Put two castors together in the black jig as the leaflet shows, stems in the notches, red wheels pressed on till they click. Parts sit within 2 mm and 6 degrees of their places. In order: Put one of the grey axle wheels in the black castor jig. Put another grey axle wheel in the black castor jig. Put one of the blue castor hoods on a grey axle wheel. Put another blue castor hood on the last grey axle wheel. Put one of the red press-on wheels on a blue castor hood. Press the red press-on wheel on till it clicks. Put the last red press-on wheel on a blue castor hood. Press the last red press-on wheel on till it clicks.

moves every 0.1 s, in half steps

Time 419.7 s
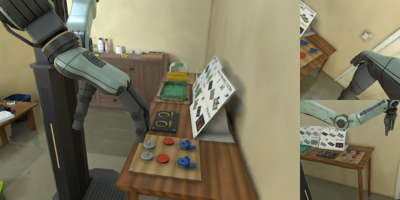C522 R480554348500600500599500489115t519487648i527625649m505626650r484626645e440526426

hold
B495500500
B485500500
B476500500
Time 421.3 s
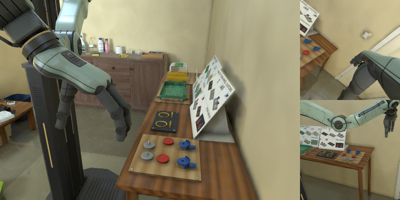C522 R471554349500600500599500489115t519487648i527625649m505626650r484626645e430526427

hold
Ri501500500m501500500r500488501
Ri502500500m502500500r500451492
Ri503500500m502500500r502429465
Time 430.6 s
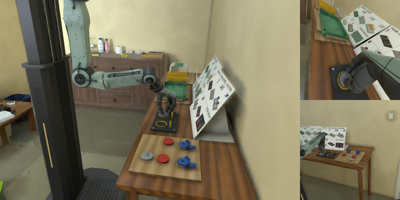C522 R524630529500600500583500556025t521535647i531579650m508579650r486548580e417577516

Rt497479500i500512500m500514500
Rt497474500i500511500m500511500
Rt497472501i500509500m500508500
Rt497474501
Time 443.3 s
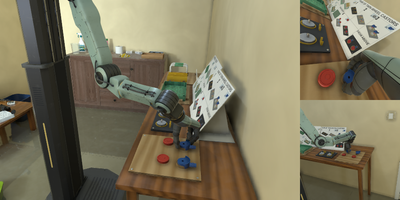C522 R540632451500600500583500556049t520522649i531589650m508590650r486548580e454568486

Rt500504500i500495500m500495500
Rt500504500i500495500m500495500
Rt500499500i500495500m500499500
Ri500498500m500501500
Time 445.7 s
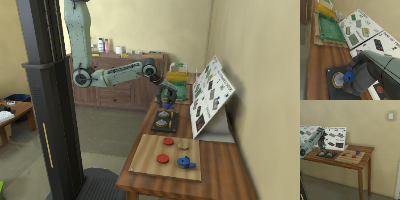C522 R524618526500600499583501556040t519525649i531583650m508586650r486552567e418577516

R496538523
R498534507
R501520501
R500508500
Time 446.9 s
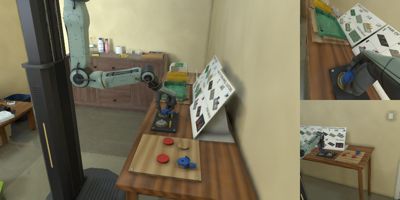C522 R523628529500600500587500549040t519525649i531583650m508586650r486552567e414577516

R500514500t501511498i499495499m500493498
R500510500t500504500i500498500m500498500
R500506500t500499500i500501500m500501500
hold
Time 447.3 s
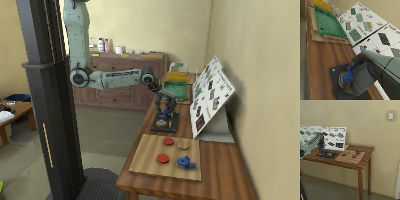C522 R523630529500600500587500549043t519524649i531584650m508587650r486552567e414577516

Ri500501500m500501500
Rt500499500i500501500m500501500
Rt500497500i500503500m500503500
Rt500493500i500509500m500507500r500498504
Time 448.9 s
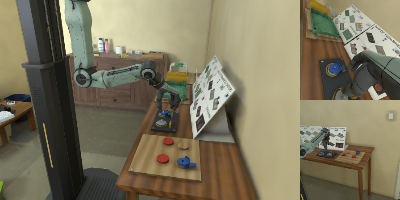C522 R525619510501600501587499550060t519516649i531595650m508596650r486548579e420578516

R511500394499498501500
R511500394499498501500
R511500394499498501500
R511502394499498501500
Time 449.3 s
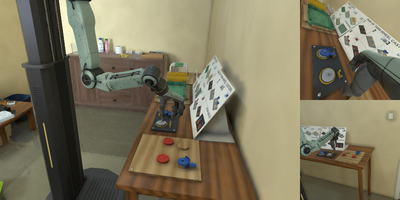C522 R528619486500600501586499552060t519516649i531595650m508596650r486548579e430577510

R512500396499498501500
R512500396499498501500
R512500396
R512500396497498500500
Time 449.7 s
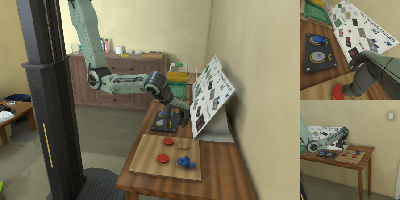C522 R530619466500600501585499553060t519516649i531595650m508596650r486548579e441574498

R511498394
R509498396499498501500
R511498397
R512500399497498500500
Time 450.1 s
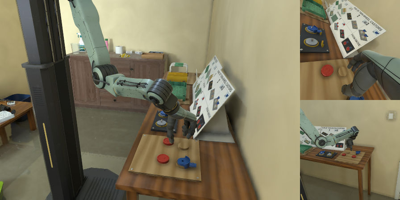C522 R533619439500600501584500555060t519516649i531595650m508596650r486548579e451567483

R510500406
R509502415
R505514438
R504524463
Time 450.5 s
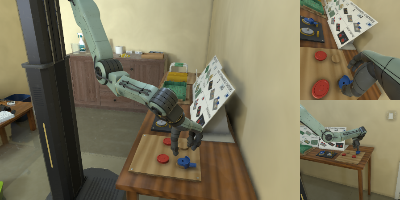C522 R535620423500600501583500555060t519516649i531595650m508596650r486548579e458558469

R502524485
R502516496
R500510500
R499504501500498500500
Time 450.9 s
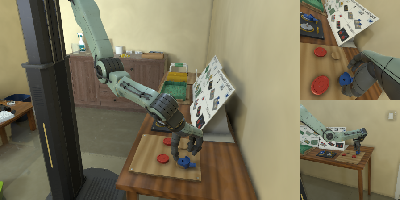C522 R535625421500600500583500555060t519516649i531595650m508596650r486548579e460556467

hold
hold
R499504501
R497510503
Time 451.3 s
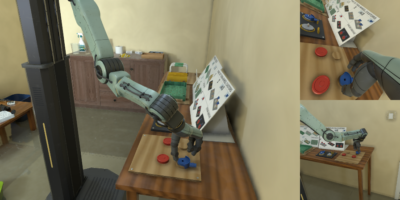C522 R535625421500600500583500556060t519516649i531595650m508596650r486548579e460556466

R496518501
R497524500500498500500
R500524500
R500520500t500502500i500498500m501497499
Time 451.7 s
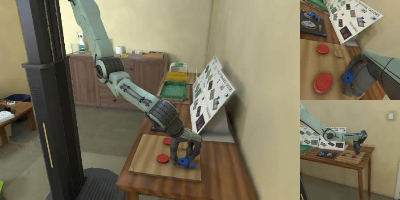C522 R535630422500600500583500556060t519516649i531595650m508596650r486548579e460555466

R500514500t500505500i500495500m501494499
R500508500i500495500
Rt500505500i500495500m500495500
Rt500504500i500495500m500495500
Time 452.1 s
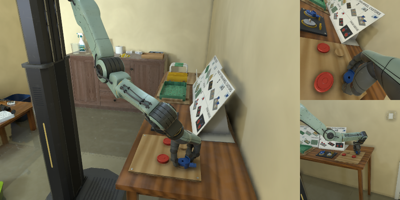C522 R535632421500600500583500556049t519522649i531590650m509590650r486548579e460555465

Rt500504500i500495500
Rt500504500i500495500m500495500
Rt500499500i500495500m500501500
Ri500494500m500501500
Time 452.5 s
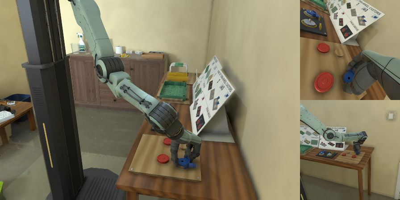C522 R535632422500600500583500556044t519523649i531584650m509588650r486548579e460555465

R500498500t500504499i500498499m500498499
R500490500t501511499i499496499m499494499r500500498
R500478500t501516497i499494498m499492498r500500496
R499458501t501516497i499493498m499492498
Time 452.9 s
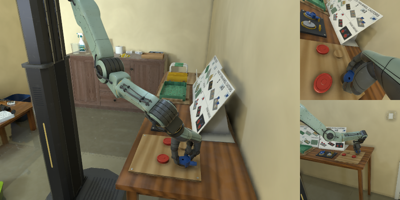C522 R535628422500600500583500556040t519525649i531583650m508586650r486548577e460556466

R497446508t501516497i499492498m500492498r500500496
R495450532t501515497m500491498r500500497
R491462558r500500497
R486474576r500501497
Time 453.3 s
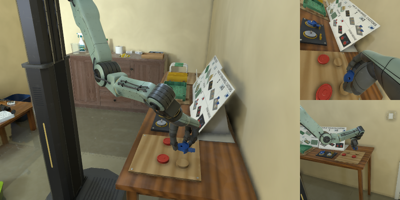C522 R533618430500600500583500556040t519526649i531583649m508586650r486548573e456561473

R483486593
R479498604r500501497
R479502607
R481502608r500501497
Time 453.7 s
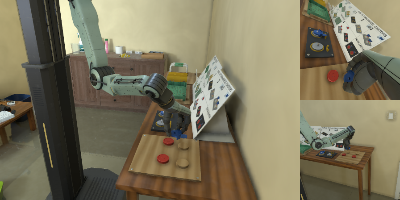C522 R528617453500600499583500556040t519526649i531583649m508586650r486550570e447571489

R479502610
R479502607
R481500605i499493499r500501499
R481500605
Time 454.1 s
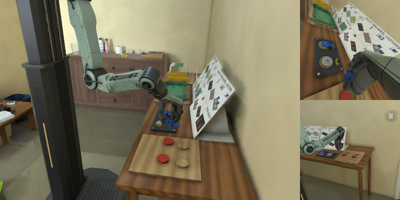C522 R524617477500600499583501556040t519526649i531583650m508586650r486551568e435576504

R479502607501502499500
R480504601
R481506591
R486516573
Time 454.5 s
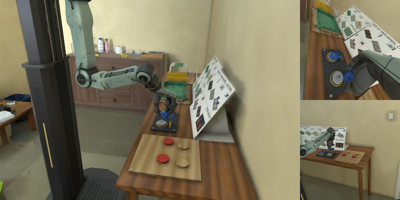C522 R519618499500600499583500555040t519526649i531583650m508586650r486551567e422577515

R493532542
R497538517
R498530504
R500516500
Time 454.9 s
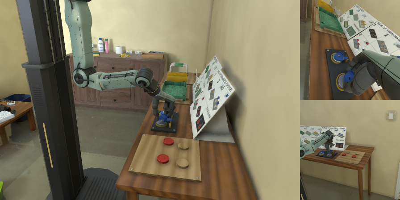C522 R518625502500600500583500556040t519526649i531583650m508586650r486551567e418577517

R500506500
hold
hold
R499502501499502499500
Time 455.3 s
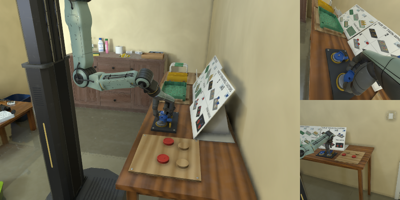C522 R519625502501600500583500555040t519526649i531583650m508586650r486551567e418577517

R499506501499506499500
R500512503496510498500
R500516503493512496500
R499516501
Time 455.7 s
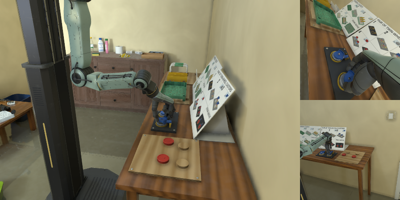C522 R518628503502600496587500549040t519526649i531583650m508586650r486551567e414577518

R499514501t500515497m500491497
R500510500
hold
R500502500
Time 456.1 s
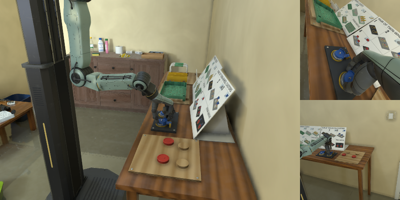C522 R518630503503600496587499549040t519526649i531582650m508586650r486551567e413577518

hold
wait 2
Rt500508499i500497499m500496499
Rt501500500i500499500m500499500
Rt500499500i500501500m500501500
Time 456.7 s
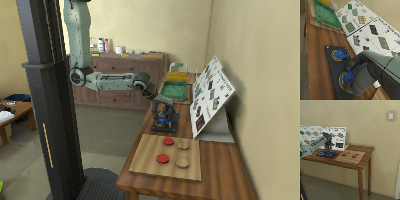C522 R518630503503600496587499549041t518525649i531583650m508586650r486551567e413577518

hold
Rt500500499i500501500m500501500
Rt500499500i500502500m500501500
Rt500496500i500506500m500505500r500500501
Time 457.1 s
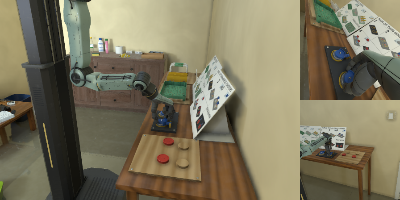C522 R518630503503600496587499549044t519523648i531584650m508588650r486551567e413577518

Rt500492500i500511500m500509500r500498506
Rt501494500m500507500r500499506
Rr500499506
Rr500499506
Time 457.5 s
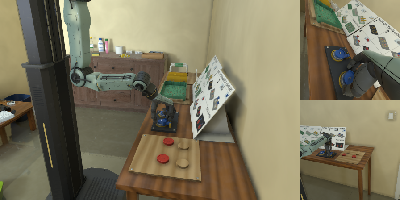C522 R518630503503600496587499549060t519516648i531595650m508596650r486550573e413577518

Rr500499506
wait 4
Rr500499501
hold
hold
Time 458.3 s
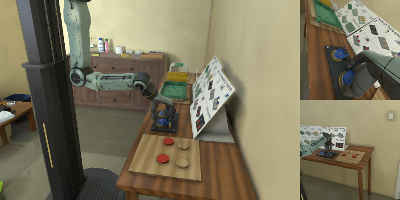C522 R518630503503600496587499549060t519516648i531595650m508596650r486548580e413577518

R500492500
R500482497
R500466494
R502454485
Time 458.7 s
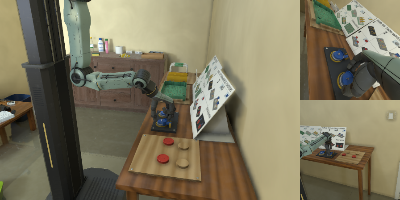C522 R518626502503600496587499549060t519516648i531595650m508596650r486548580e414577518

R506458456501498501500
R508468427503496503500
R512482410503494503500
R513494403503494503500
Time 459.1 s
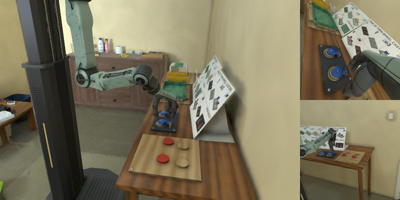C522 R520619488502600498586499552060t519516648i531595650m508596650r486548580e423577514

R513500400503496503500
R510500403501496504500
R509500413500496503500
R510504425501496501500
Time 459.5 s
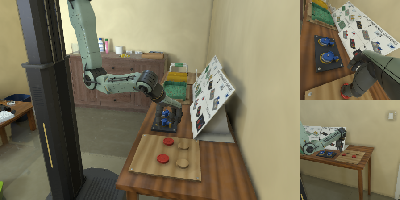C522 R523619467501600500584499555060t519516648i531595650m508596650r486548580e436575502

R507516446
R504526469
R502524487
R500516497497500500500
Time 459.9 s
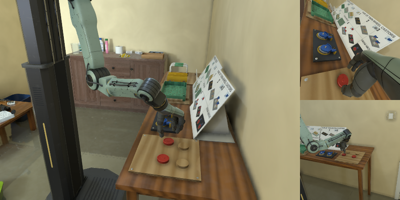C522 R524623459500600501583499556060t519516648i531595650m508596650r486548580e440574497

R500508500
hold
hold
R499506501
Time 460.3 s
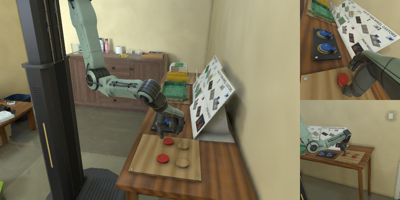C522 R524624459500600500583500556060t519516648i531595650m508596650r486548580e440574497

R499512501
R499522501
R499528501
R499528501
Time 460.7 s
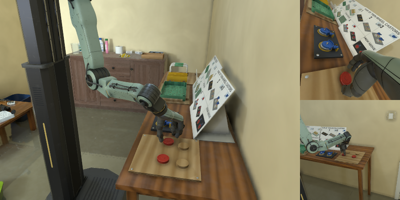C522 R524630459500600500583500556060t519516648i531595650m508596650r486548580e439574497

R497522500t500502500i500498500m500498500
R499516499t500505500i500495500m500495500
R500510500t500505500m500495500
Rt500505500i500495500m500495500
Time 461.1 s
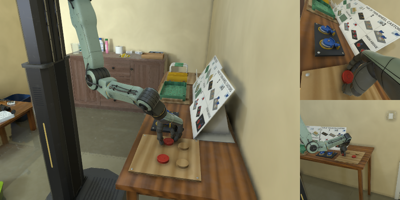C522 R523633459500600500583500556052t520520649i531591650m508591650r486548580e439574497

Rt500504500i500495500m500495500
Rt500504500i500495500m500495500
Rt500504500i500495500m500494500
Rt500499500i500495500m500499500
Rt500505499i499498499m500498499r500500499
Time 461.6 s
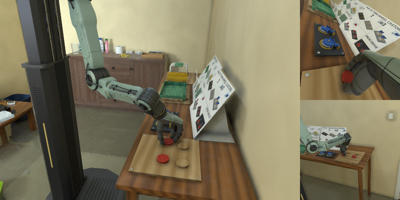C522 R523633459500600500583500556045t520522649i531585650m508587650r486548580e439574497

Rt501511498i499496499m500496498r500500496
R500492500t501518497i499495499m500493498
R500480500t501516498i499494499r500500496
R499460501i499492499m500492498r500500496
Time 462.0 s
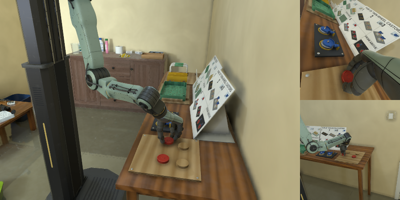C522 R523631459500600500583500556042t520524648i531586650m508586650r486548576e439574497

R500446508
R500446538r500501497
R499454569t500509498i500494499m500494499r500501497
R500472591i500495499m500495500r500501497
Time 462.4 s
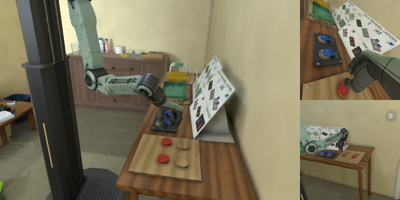C522 R523619467501600500583500556019t521539646i530577649m508578648r486549572e436575502

R499490581t499494502i501501501m500502502r500499508
R500500541t499494503i501500501m500500502
Rt499496503m500498502
Rt500502501i500497501
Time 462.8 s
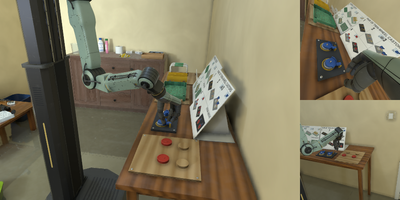C522 R523618478500600500583500556021t519536649i531576649m508576650r486548579e432576507

Rt500505500i500497500m500495500
Rt500506500i500496500m500494500
Ri500495500m500494500
Rt500504500i500496500m500495500
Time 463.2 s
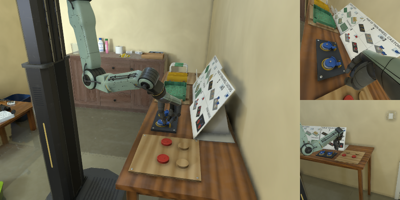C522 R523618478500600500583500556011t520541649i531572650m508570650r486548580e433576507

Rt500505500i500495500m500494500
Ri500495500m500494500
Rt500499500i500501500m500504500
R499500493t500493500i500506500m500509500
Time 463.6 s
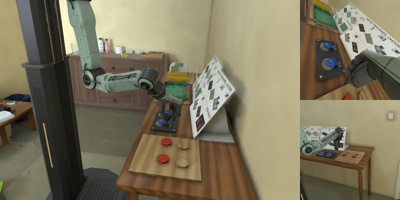C522 R523618478500600500583500556000t520546649i531566650m508563650r486548580e433576507

R498500483t500490500i500511500m500513500
R496500466t500488500i500512500m500512500
R493502449t500488500i500512500m500512500
R492502436t500488500i500511500m500512500
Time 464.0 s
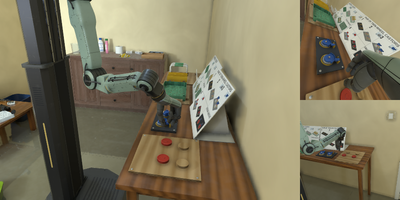C522 R522618470500600500583500556028t520533649i531580650m508580650r486548580e435576503

R492504430t500489500i500511500m500511500
R493516446t500489500i500511500m500511500
R495528469t500491500i500509500m500509500
R499528487
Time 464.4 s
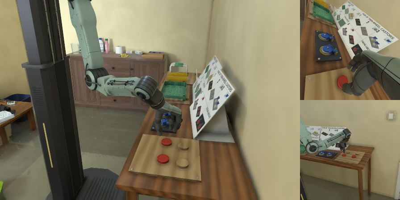C522 R521622458500600501583499556055t520520649i531593650m508594650r486548580e438574498

R500520497
hold
R499502501
hold
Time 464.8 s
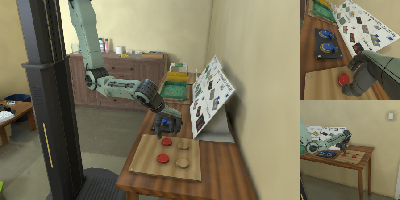C522 R521625458500600500583500556059t520517649i531596650m508596650r486548580e438574498

hold
R500506500
R500512500
R500522500
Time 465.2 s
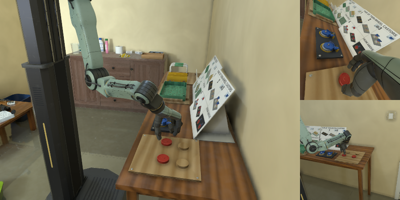C522 R521626458500600500583500556060t520517649i531596650m508596650r486548580e438574498

R500528500
R500528500
R501522501t500504500i500498500m500498500
R500516503t500507500i500495500m500494500
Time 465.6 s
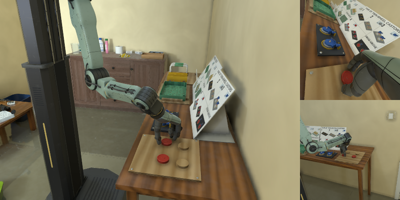C522 R521632458500600500583500556059t520518649i531595650m508596650r486548580e438574498

R499510501
Rt500505500i500495500m500494500
Rt500504500i500495500m500494500
Ri500495500m500494500
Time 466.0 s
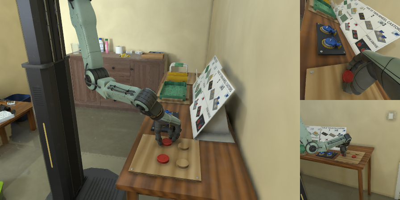C522 R521633458500600500583500556046t520524649i531589650m508589650r486548580e438574498

Rt500499500i500495500m500500499
Ri500495500
Rt500504499i500499500m500497499
Rt501512498i499498499m500493499r500501498
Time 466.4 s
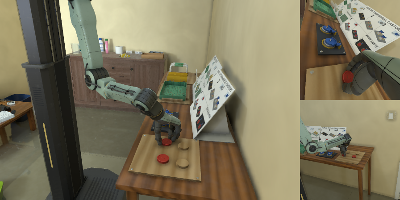C522 R521633458500600500583500556045t520522649i531585650m508588650r486548580e438575498

R500492500t501517497i499495499m500491499r500500496
R500480500t501517497i499493499m500491498
R500460500r500500496
R501444507r500500497
